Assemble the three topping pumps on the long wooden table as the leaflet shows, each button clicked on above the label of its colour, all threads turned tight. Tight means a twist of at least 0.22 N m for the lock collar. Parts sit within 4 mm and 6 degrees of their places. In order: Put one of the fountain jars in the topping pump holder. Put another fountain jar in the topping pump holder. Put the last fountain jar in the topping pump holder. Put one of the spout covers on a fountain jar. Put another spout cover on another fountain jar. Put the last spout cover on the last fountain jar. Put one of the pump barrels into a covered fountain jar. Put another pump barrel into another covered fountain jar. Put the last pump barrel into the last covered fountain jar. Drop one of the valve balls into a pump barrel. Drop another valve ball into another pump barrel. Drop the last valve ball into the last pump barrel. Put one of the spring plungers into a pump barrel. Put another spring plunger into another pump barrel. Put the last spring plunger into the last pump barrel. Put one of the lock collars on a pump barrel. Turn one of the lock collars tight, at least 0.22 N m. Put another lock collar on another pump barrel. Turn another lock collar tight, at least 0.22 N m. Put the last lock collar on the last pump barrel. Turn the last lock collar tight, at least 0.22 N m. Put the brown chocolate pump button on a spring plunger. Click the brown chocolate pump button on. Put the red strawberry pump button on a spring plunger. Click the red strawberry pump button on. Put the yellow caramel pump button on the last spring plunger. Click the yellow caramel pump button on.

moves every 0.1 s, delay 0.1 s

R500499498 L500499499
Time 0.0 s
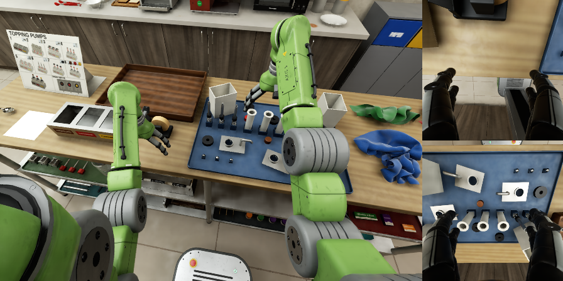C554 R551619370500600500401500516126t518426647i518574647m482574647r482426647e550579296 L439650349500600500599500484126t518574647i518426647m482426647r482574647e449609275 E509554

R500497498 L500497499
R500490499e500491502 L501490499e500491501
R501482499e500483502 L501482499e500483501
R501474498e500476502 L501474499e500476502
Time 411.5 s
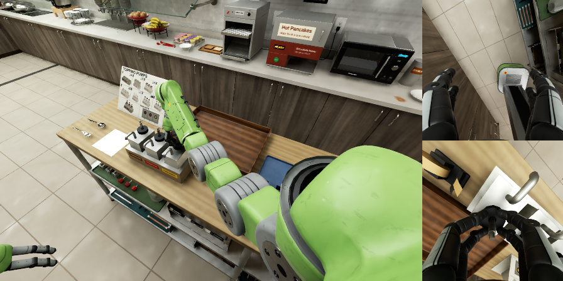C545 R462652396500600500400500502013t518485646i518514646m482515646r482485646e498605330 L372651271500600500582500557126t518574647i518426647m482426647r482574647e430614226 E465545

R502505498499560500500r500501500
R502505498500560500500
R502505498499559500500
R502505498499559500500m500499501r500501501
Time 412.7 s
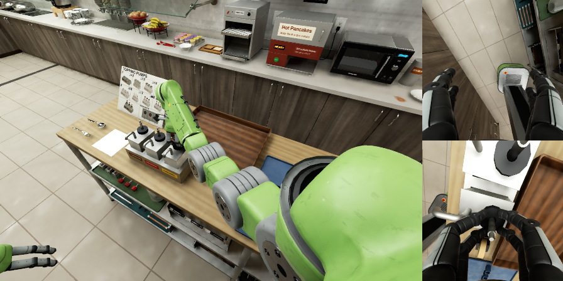C545 R462652397500600500521500598015t518485647i518515647m482515647r482485647e498606330 L372651271500600500582500557126t518574647i518426647m482426647r482574647e430614226 E465545

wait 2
R502501497t500495500i500507501m500505500r500493500
R502497497t500489500i500514500m500513500r500486500
R501493498t500485500i500522500m500521499r500481500
R501489499500499500500t500487500i500521499m500517500r500486500
R502490498500489500500i500508500m500508500r500493500
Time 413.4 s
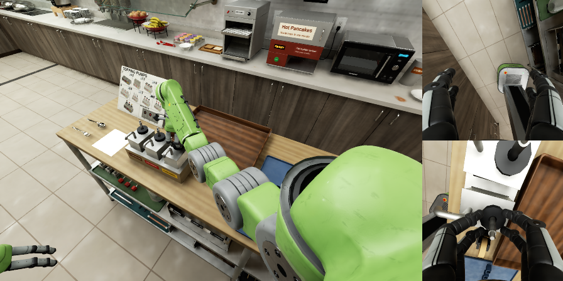C545 R462650396500600499521501598043t518472647i518531647m482529646r482471647e498606330 L372651271500600500582500557126t518574647i518426647m482426647r482574647e430613225 E465545

R502494497500477500500i500499500
R501497498500462500500m500499500
R501499499500451500500
R501500499500445500500
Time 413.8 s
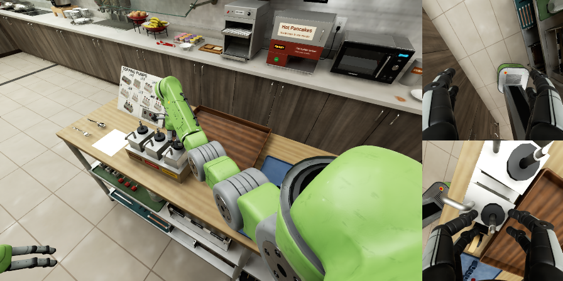C545 R462648396500600500482500598051t518467647i518534647m482534647r482467647e498605330 L372651271500600500582500557126t518574647i518426647m482426647r482574647e430613225 E465545

R501501498500443500500
R501500498500443500500
R501500498500445500500
R501499499500455500500
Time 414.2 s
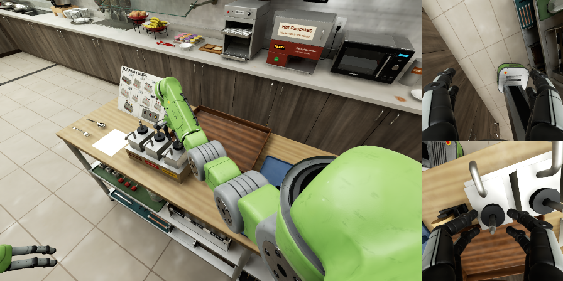C545 R462649396501600500417501555051t518467647i518534647m482533647r482467647e498604329 L372651271500600500582500557126t518574647i518426647m482426647r482574647e430613225 E465545

R501501499500467500500
R501507498500482500500
R501513498
R501516498500499500500
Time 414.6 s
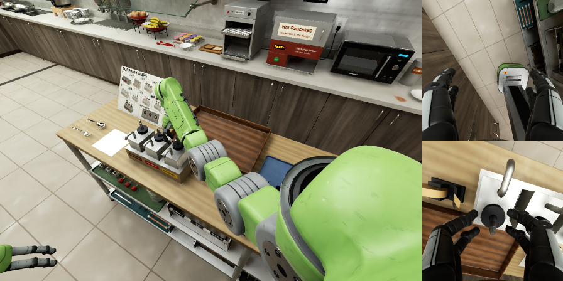C545 R462651396501600500402501518051t518467647i518534647m482533647r482467647e498604329 L372651271500600500582500557126t518574647i518426647m482426647r482574647e430613225 E465545

R501515499
R501509499
hold
hold
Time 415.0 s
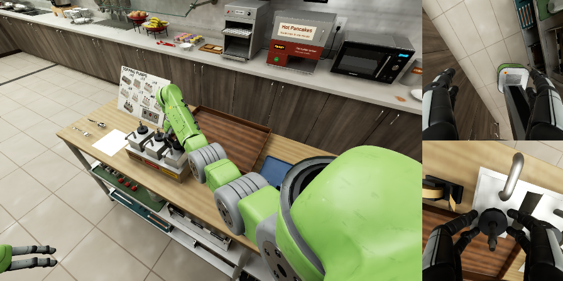C545 R462656396501600500402501518051t518467647i518534647m482533647r482467647e499606329 L372651271500600500582500557126t518574647i518426647m482426647r482574647e430613225 E465545

Rt500503500i500497500m500497500r500503500
Rt500508500i500491500m500492500r500509500
Rt500502499i500496499m500497499r500504499
Rt500510497i500485496m500485496r500515496
Rt500501500i500498500m500499500r500501500
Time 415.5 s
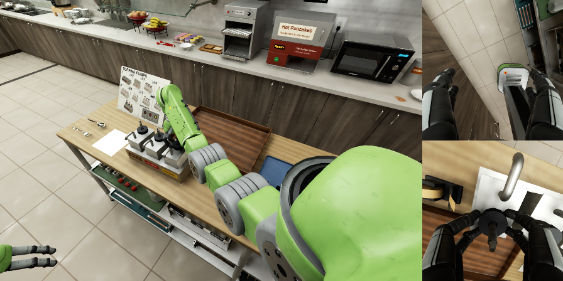C545 R462656396501600500402501518041t518471646i518528646m482529646r482472646e499606329 L372651271500600500582500557126t518574647i518426647m482426647r482574647e430613225 E465545

Rt500510498i500486497m500486497r500514497
Rt500519495i500474491m500474492r500526491
Rt500525491i500466485m500466486r500535485
Rt500517494i500475491m500475491r500525491
Rt499515495i500477492m500476492r500523492
hold
R501499498500504500500
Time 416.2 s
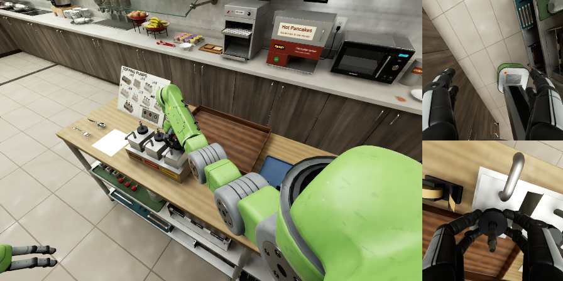C545 R462656396501600500402501518035t519475646i518525646m482527646r482475646e499606329 L372651271500600500582500557126t518574647i518426647m482426647r482574647e430613225 E465545

R501500499500510500500
R501500499500516500500t499516494i500475491m500474491r500525491
R501500498500520500500t499519493i500472489m500471489r500528489
R501500498500522500500t499521492i500469487m500468487r500531487
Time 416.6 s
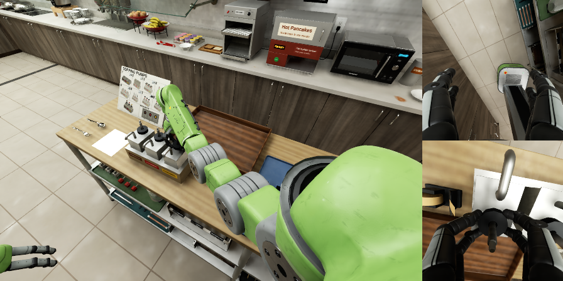C545 R462656396501600500407501537034t519475646i518525646m482527646r482475646e498606329 L372651271500600500582500557126t518574647i518426647m482426647r482574647e430613225 E465545

R501500498500522501500t500522491i500468486m500467486r500532486
R502500498500522501500
R502500498500522500500
R502499498500519500500
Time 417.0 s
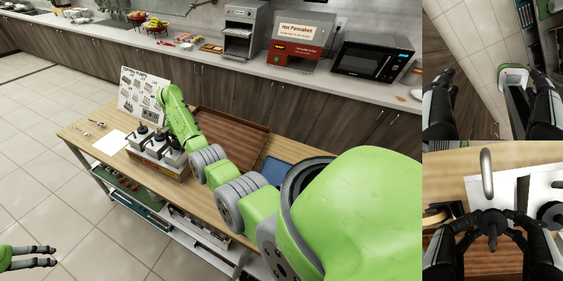C545 R462656396500600500422500563033t519476645i518525646m482526646r482476646e499607329 L372651271500600500582500557126t518574647i518426647m482426647r482574647e430613225 E465545

R502499498500514500500
R502499498500509500500
hold
hold
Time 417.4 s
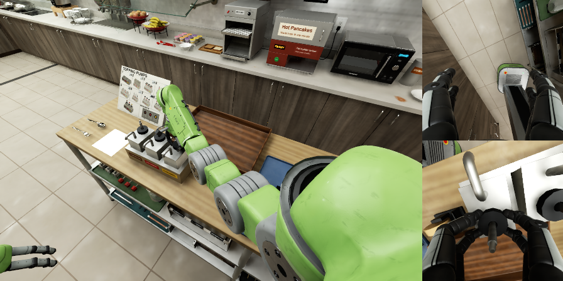C545 R462656396500600500430500572033t519476645i518525646m482526646r482476646e499607329 L372651270500600500582500557126t518574647i518426647m482426647r482574647e430613225 E465545

Rt499515495i500475491m500474491r500524491
Rt500505499i500491498m500491498r500509498
Rt500499500i500501500m500501500r500499500
Rt500499500i500501500m500501500r500499500
R502500499t500499500i500501500m500501500r500498500
Rt500498500i500501500m500501500r500498500
Rt500497500i500502500m500502500r500497500
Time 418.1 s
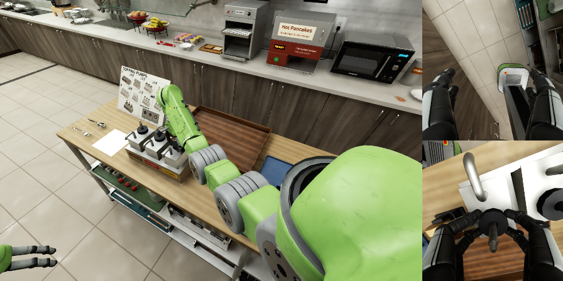C545 R462656396500600500431500572038t520474646i518528646m482530646r482473646e499607329 L372651271500600500582500557126t518574647i518426647m482426647r482574647e430613226 E465545

Rt500497500i500502500r500497500
Rt500499500i500502500
hold
R501496498m500499500r500501500
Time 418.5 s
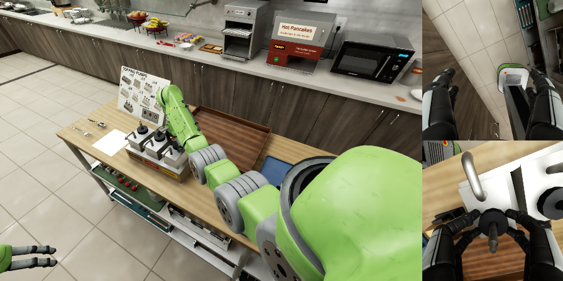C545 R462656396500600500431500573044t520471646i518531646m482532646r482470646e499607329 L372651271500600500582500557126t518574647i518426647m482426647r482574647e430613225 E465545

R501486498r500501500
R501473499
R501461499
R501456498t500499500r500498500
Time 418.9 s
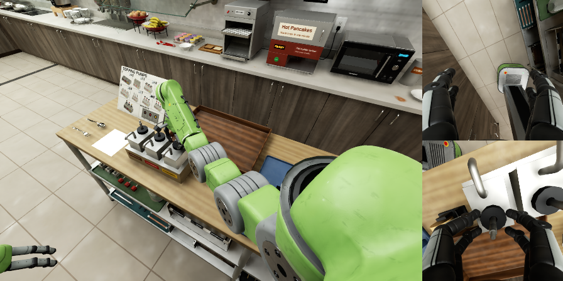C545 R462647396500600500431500573044t520471646i518531646m482531646r482471646e498604330 L372651271500600500582500557126t518574647i518426647m482426647r482574647e430613225 E465545

R501461498t499498500m500501500
R501470498t499497501i500501500
R501481499r500498500
R501488499
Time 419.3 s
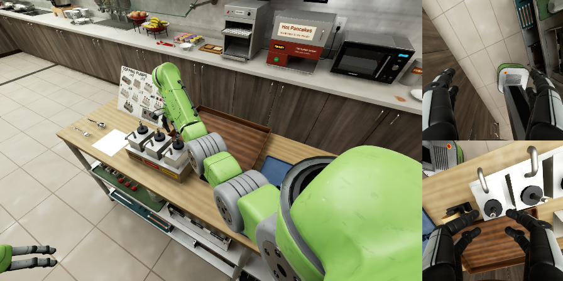C545 R462634396500600500431500573047t519469646i518532646m482531646r482469646e497596331 L372651271500600500582500557126t518574647i518426647m482426647r482574647e430613226 E465545

hold
R501497498
hold
hold
hold
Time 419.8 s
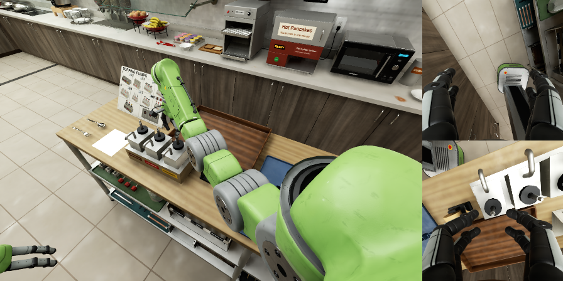C545 R462633396500600500431500573048t519468647i518532646m482532646r482468646e497595331 L372651271500600500582500557126t518574647i518426647m482426647r482574647e430613225 E465545

B498499499
B492496495
B482492490
B472488485
B463484481
